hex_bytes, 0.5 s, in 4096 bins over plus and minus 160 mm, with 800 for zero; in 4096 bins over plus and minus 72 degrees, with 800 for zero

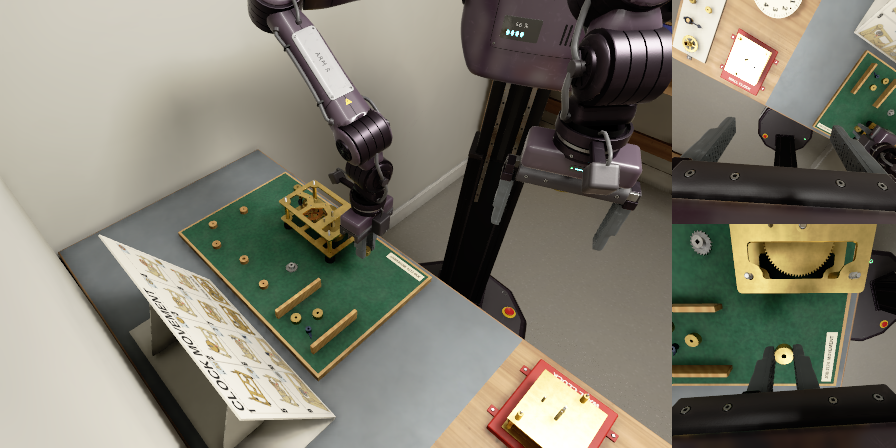R 51 711 626, 0 100 -1, 67 1 74, 20. L 258 404 390, 0 100 0, -92 0 38, 110. Base. Camera 811, -1 71 70, 100 2 0

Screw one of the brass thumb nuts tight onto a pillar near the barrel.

AF9AC16697F98003FAFF57FA8087FD800800800000800800800
